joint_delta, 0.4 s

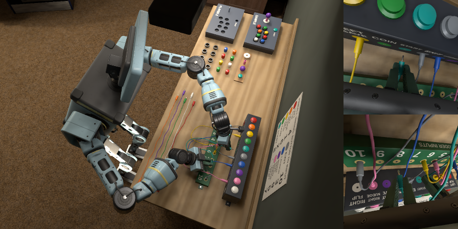R joints 111 40 -95 109 -143 50 63, 617 -97 80, 71 34 -62, -44 90 0, 11. L joints 121 10 -102 65 -96 61 -121, 683 26 65, 38 -15 -91, -1 -99 16, 11. Torso joints 400. Base. Camera 612 -593 1396, -18 45 -87, 93 36 -1

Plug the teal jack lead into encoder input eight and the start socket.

R495500500499494501502489 L500499499500499500502489 B500500500
